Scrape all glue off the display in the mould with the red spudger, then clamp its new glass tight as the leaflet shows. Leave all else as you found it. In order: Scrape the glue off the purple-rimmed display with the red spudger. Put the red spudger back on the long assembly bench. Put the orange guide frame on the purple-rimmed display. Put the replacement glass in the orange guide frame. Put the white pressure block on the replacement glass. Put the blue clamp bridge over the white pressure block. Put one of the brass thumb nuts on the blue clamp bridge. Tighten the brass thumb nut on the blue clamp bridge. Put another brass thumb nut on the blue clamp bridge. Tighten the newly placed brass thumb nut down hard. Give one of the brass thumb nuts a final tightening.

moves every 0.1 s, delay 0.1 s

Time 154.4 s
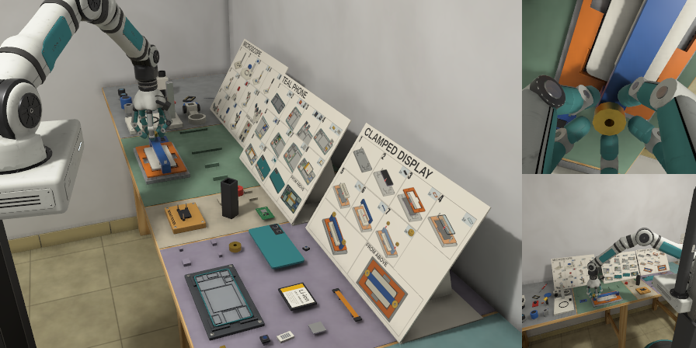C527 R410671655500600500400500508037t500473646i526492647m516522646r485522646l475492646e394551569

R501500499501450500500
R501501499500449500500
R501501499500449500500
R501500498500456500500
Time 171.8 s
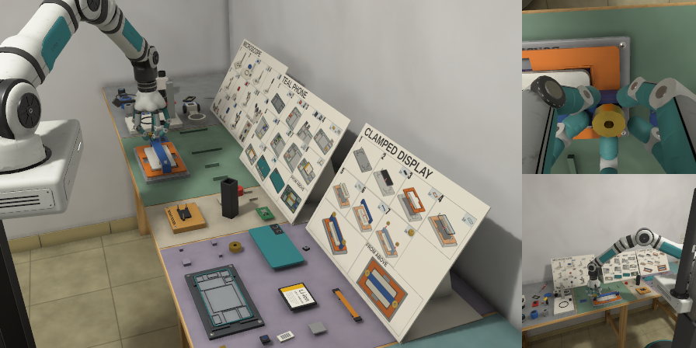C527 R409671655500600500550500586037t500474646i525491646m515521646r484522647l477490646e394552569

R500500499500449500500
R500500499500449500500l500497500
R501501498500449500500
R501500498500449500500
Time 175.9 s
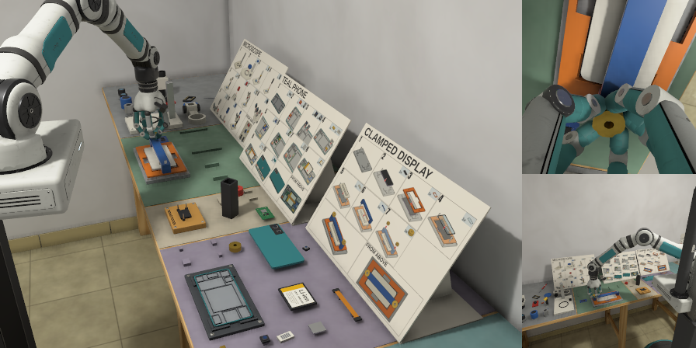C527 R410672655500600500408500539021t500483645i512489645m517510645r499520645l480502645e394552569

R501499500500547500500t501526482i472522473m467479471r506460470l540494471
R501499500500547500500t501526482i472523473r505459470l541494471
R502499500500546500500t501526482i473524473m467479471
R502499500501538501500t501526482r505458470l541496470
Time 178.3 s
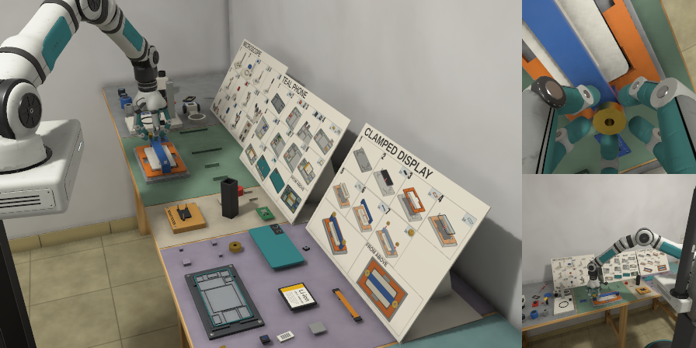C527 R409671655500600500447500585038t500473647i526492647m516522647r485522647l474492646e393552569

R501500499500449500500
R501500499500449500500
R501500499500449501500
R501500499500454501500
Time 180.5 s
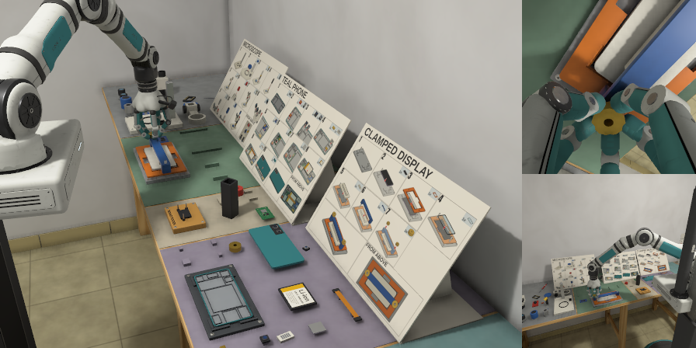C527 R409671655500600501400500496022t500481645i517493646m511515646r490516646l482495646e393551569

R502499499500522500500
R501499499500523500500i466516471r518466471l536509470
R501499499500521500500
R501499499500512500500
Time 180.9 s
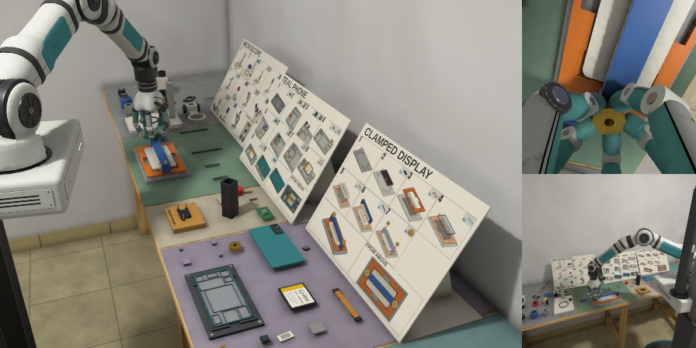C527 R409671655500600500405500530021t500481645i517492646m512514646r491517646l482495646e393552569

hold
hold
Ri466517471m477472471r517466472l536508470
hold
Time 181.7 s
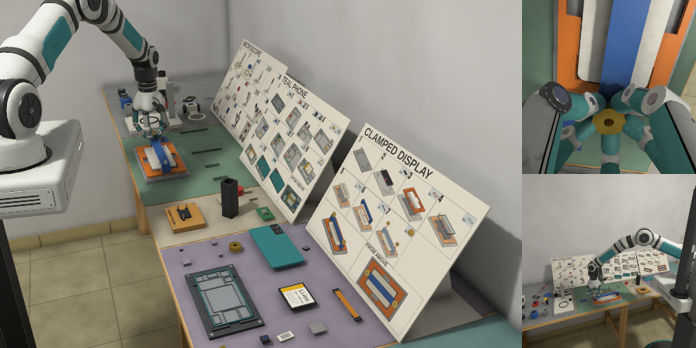C527 R409671655500600500408500540022t500481645i517493646m511515646r490516646l482494646e393551569

R501498499500520500500i466517471r518465471l537509470
R501498499500514500500
hold
hold
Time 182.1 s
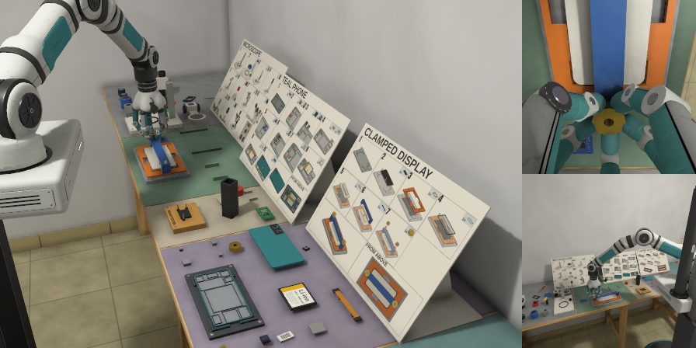C527 R409671655500600500417500556022t500481645i517493646m511515646r490516646l482494646e393551569

Rt500520488i473514480m482477480r514472480l530507479
Rt500507497i490506495m493491495r505490495l511503495
Rt500499500i499500500m500500501r500500501l500500501
Ri500500499m500501500r499500500l500500499
Rt500500499i500500499m500500499r500500499l500500499
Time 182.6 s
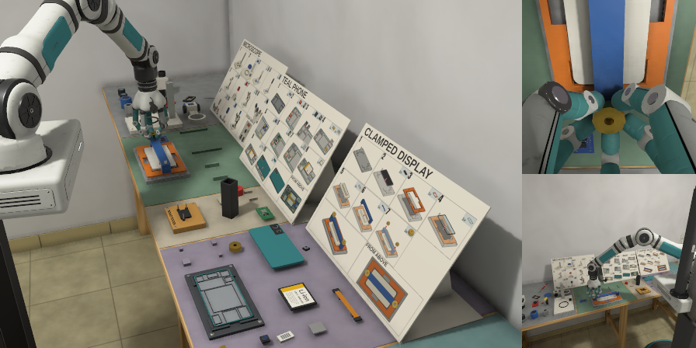C527 R409671655500600500417500556025t500479646i519492647m512516647r489518647l481494647e393551569

Rt500500499i500500499m500500499r500500499l500500499
R501500498t500498499i502500499m501502499r499501499l498499499
Rt500497500i503500499m501502499r498502499l497499499
Rt500497500m501502499r498502499
Rt500499500i501500500
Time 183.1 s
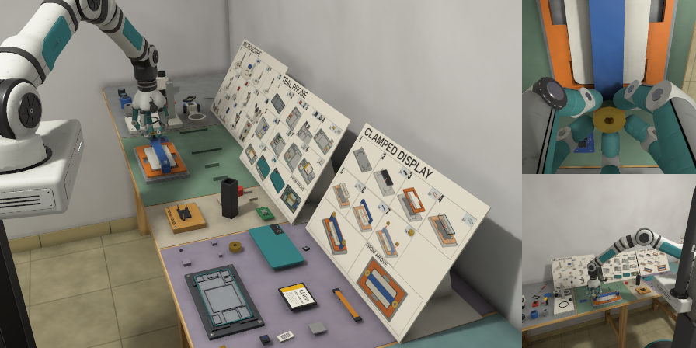C527 R409671655500600500418500557030t500476645i521492646m513518646r488520646l478493646e393551569

R501500499500497501500t500500501i502500501m501502501r498502501l497499501
R501500499500481501500t500499501i502500501m501502501r498501501
R501501498500464500500i502500501m501502501
R501501498500456500500i502500500
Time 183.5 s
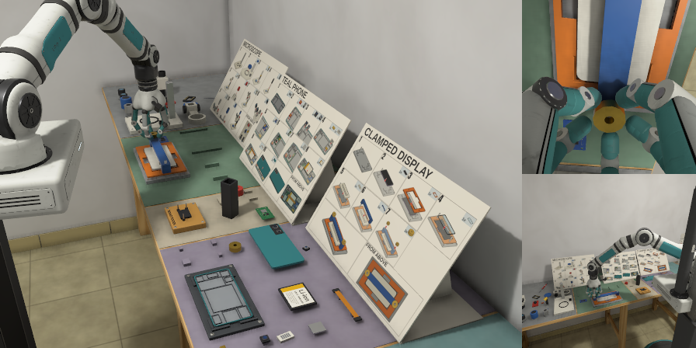C527 R409671655500600500408500539034t500475646i523492646m514520646r486521647l476492646e394551569

R501500499500458500500m501501500r499500500
R501500499501475500500t500499500i501500500
R501500498501492500500
hold
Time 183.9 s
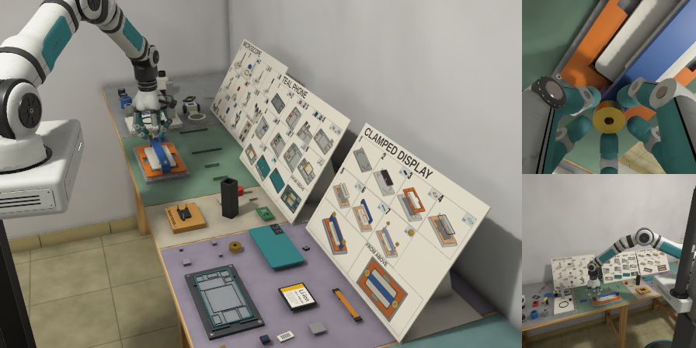C527 R409671655500600500400500491036t500474646i525492646m515521646r485521647l475492647e393551569

R501500499500500500500
Rt500501500i499501500m499499500r501498500l502500500
Rt500504500i496502500m497496500r503496500l505501500
Rr503496500
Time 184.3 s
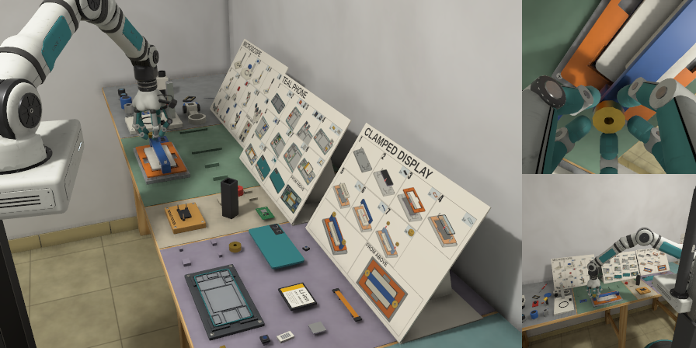C527 R409671655500600500400500491035t500474646i525492646m515521646r485520647l476492647e393551569

Rt500504500i495501500m497496500r503496500l505502500
Rt500504500i495501500m497496500r503496500l505502500
Rt500504501i495501500m497496500r500499500l503501500
Rt500502500i500500499m500499499r500500499l500500499
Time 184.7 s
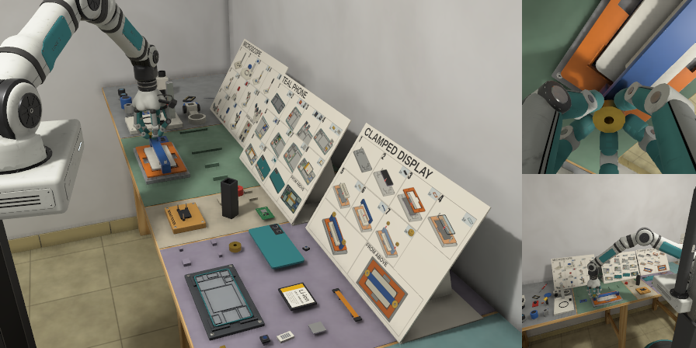C527 R409671655500600500400500491026t500479647i521493647m512517647r487517648l480493647e393551569

Rt500510494i484505491m491487491r510486490l516505490
Rt500519488i472509481m483476481r519474480l529510480
Rt500519488i472509481m483476481r519475480l529510480
R501500499500501500500
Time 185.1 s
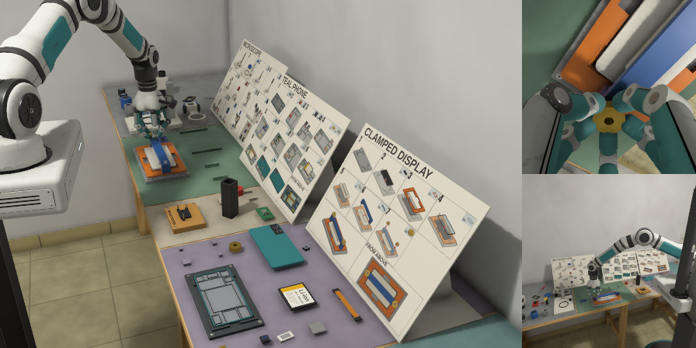C527 R409671655500600500400500491022t500481646i518493646m511515646r488515646l482494646e393551569

R501500499500509500500i474510482m484478482r518478482l528508482
R501499498500518500500t500519488i472511480m482476480r519476480l529508480
R501499498500522501500
R501500498500523501500t500521486i470514477m478475477r519472477l533507477
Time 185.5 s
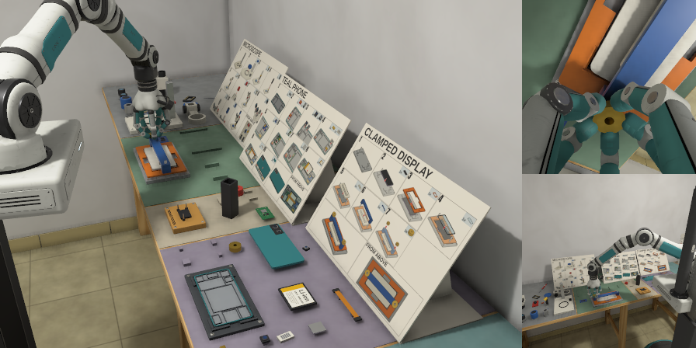C527 R409671655500600500400500509022t500481645i518491646m513514646r490516646l482496646e393551569

R501499498500523500500t500524484i467516473m476473473r520470473l536506473
R501499498500522500500t500525483i466518471m474472471r520468472l537505472
R501499498500514500500
Ri466519471m473473471r519468472l537504472
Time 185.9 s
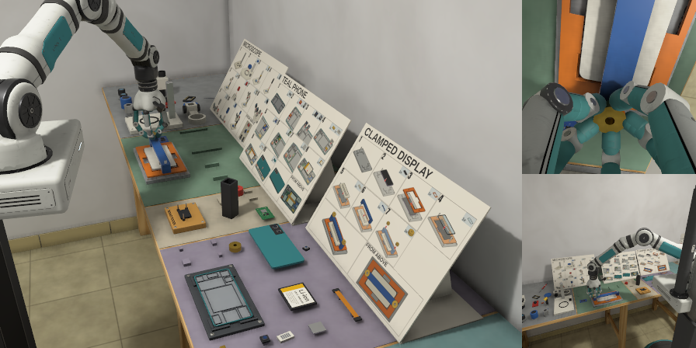C527 R409671655500600500408500540021t500482645i517491646m514513646r491516646l482497645e394551569

hold
Ri467520471l537503472
R501499498500502500500m472474471r518468472l538502472
R501499498500511500500
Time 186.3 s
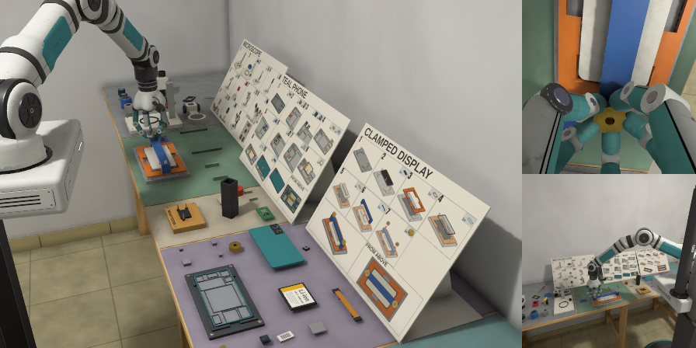C527 R409671655500600500409500542021t500482645i518491646m513514646r491516646l482497646e393551569

R501499498500519500500i467521470m472474470
R501499498500515500500
Ri467522470m472474470l538501471
hold
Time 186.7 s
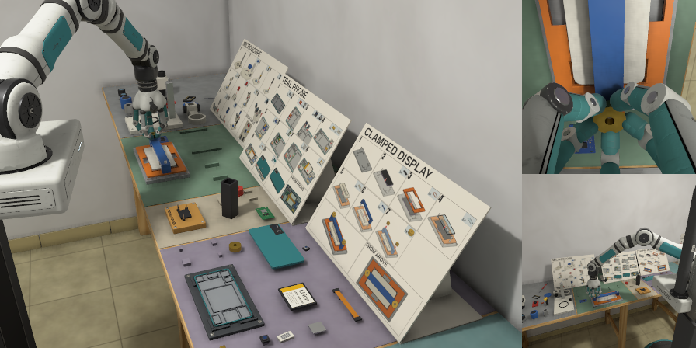C527 R409671655500600500418500558021t500482645i518491646m513514646r490516646l482496646e393551569

hold
hold
Ri468523470m471474470r518467472l538500471
Rt500513492i480511487m485484487r510482488l521502488
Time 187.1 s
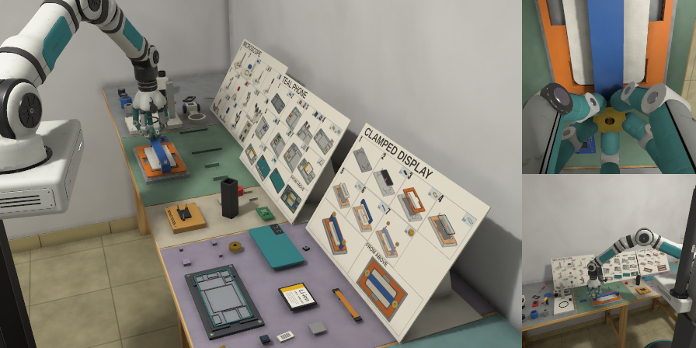C527 R409671655500600500418500558021t500482645i518492646m513514646r490516646l482496646e393551569

Rt500501500i499500500m500499500r501500500l500501500
Rt500499500i500499500m501500500r500501500l499500500
hold
Rt500500499i500500499m500500499r500499499
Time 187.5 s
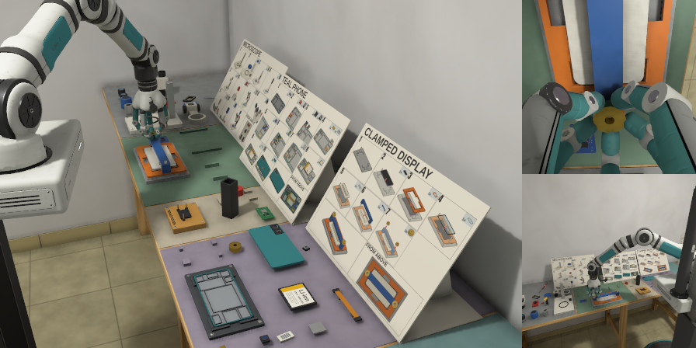C527 R409671655500600500419500558026t500480646i519491647m514516647r489518647l480496647e393551569

Rt500499499i501500499m500501499r500499499l500499499
Rt500496499i504500499m502503499r498502499l498498499
Rm502503499l497498499
Rt500498500m501502500r498502499
Ri502500501m501502501l497498501
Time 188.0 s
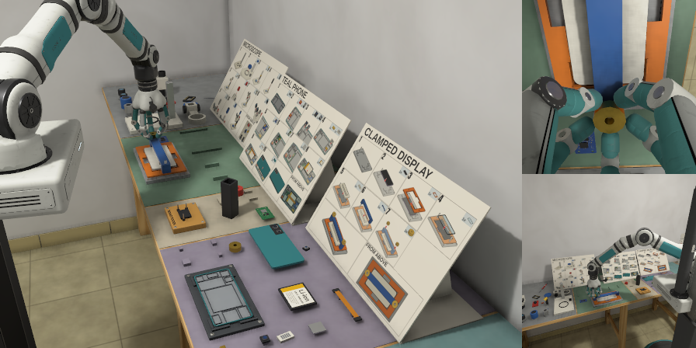C527 R409671655500600500419500558031t500476645i523490646m516518645r487520646l478494645e393551569

R501501499500489500500t500499501m500502501r498501501
R501501499500471500500t500498501i501501501m500502501r498501501
R501500499500459501500t500498501i501501500l499499500
R501500498500455501500i501501500l499499500
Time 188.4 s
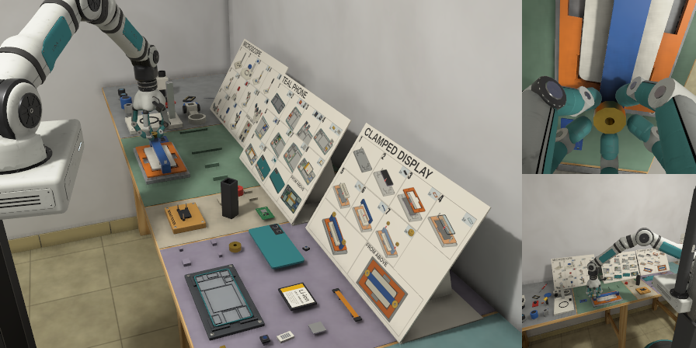C527 R409671655500600500405500532035t500475646i524491647m516520646r485521646l476493646e393552569

R501500498501465500500t500499501m500501500
R501500499501484500500
hold
hold
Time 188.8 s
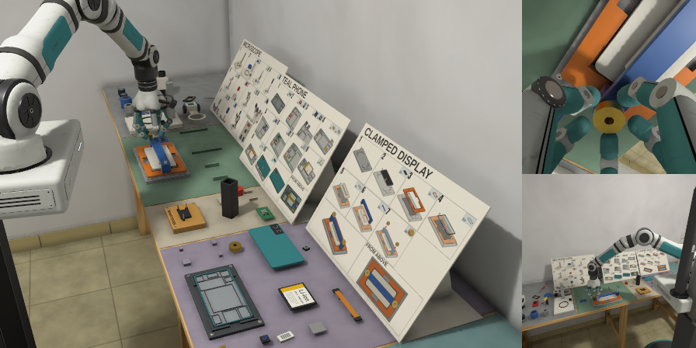C527 R409671655500600500400500492036t500473647i525491646m516521647r485521646l475492646e394551569

hold
hold
R501501498
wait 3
Rt500504500i497501500m498498500r501498500l503501500
Rt500505500i496502500m497497500r502496500l504501500
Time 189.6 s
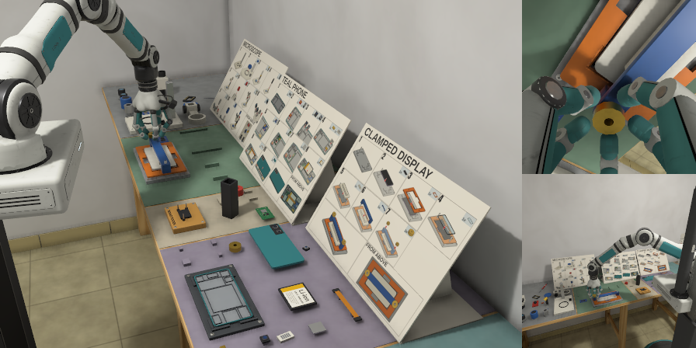C527 R410671655500600500400500493036t500474647i525491646m516521647r485521646l475492646e394551569

Rt500505500i496502500m497496500l504501500
Rt500505500i495502500m497496500r503496500l505501500
Rt500505500i495502500m497496500r503497500l505501500
Rt500505500i495501500m497496500r503496500l502501500
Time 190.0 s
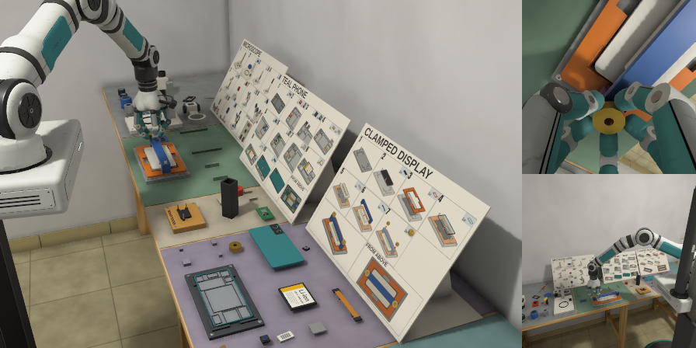C527 R410671655500600500400500493026t500480647i520493647m513517647r487517647l479493647e394551569

Rt500506497i493502496m495494496r504494496l507502496
Rt500516490i478507486m486481486r514481486l522507486
Rt500526482i467511474m479471473r521471474l534511474
Rt500528480i464511470m477470470r523469470l537512470
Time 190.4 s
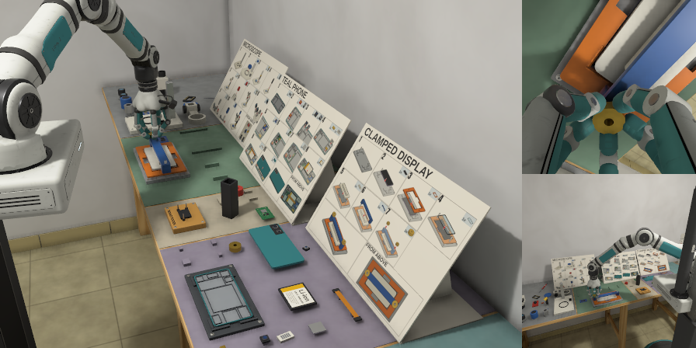C527 R410671655500600500400500493022t500482646i518495646m512515646r488516646l481493646e394551569

R500500499500505500500t500527481l535513472
R500500499500514500500t500524483i468509475m479473474r521472474l532513475
R500499498500521500500t500520487i473507481m481478480r517476480l526511481
R500499498500523500500t500523485i470509477m477476476r517473477l530510478
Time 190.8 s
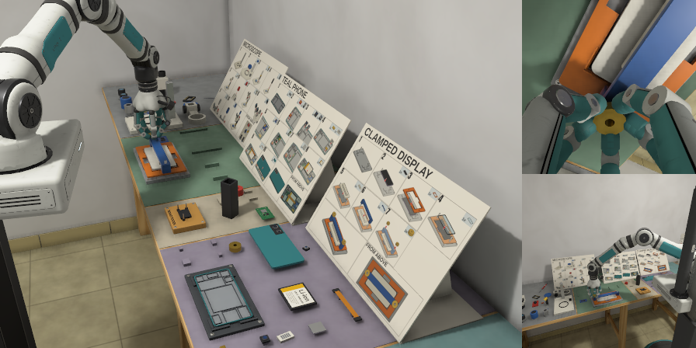C527 R410671655500600500400500507021t500482646i517494646m514514646r490517646l482495645e394551569

R500500498500523500500t500525483i467512474m474475473r517469474l533508475
R500499498500523501500t500527482i466515472m471475471r516467472l535506474
R500499498500518501500t500527481m469476471r514466472l534503474
R500499499500509500500i469518473m469478472r513464472l536500474
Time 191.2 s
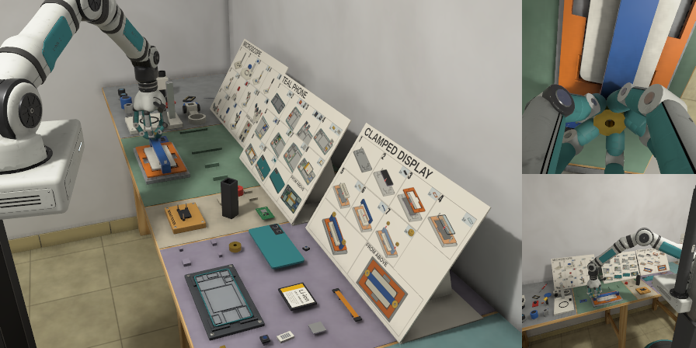C527 R410671655500600500408500539021t500482646i514490645m516510645r494519645l481500645e394551569

R500499499500503500500t500524483i474519477m470483476r510466475l535497476
Rt500526481i472521474m468481473r511463471l538496472
Ri473522474m467481473l539496472
R501499500500506500500m467482473r511462471l539495471
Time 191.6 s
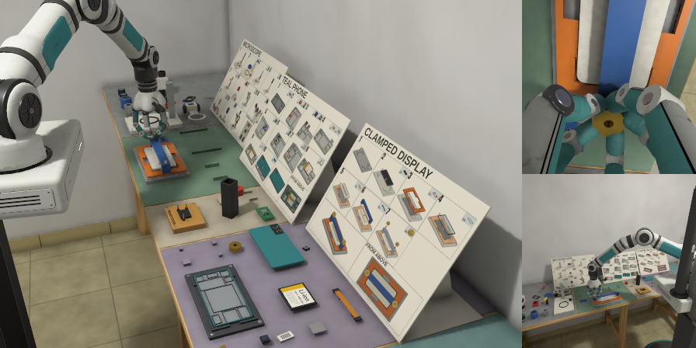C527 R409671655500600500410500543021t500483645i513490645m516509645r494519645l480499645e393551569

R501499500500516500500t501526482i473523475m466482473r510462472l539496472
R501499500500518501500t501526482i474524475m466483473r509461471
Rt501526482m465483473r508461471l539496472
R501499500500504500500t501526482i475525475m464484473r508460471l539495471
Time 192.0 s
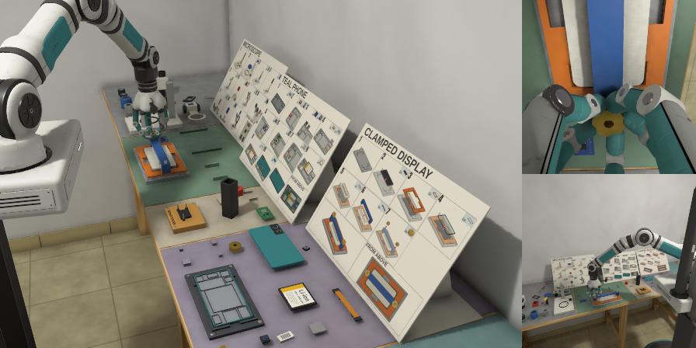C527 R409671655500600500419500558021t500483645i513490645m516509645r494519645l481497645e394551569

hold
Rt501526482i476526475m464484472r507459470
Rt501514492i484511488m480488487r508477486l522502488
Rt500501500i500499500m500499500r501500500l500502500
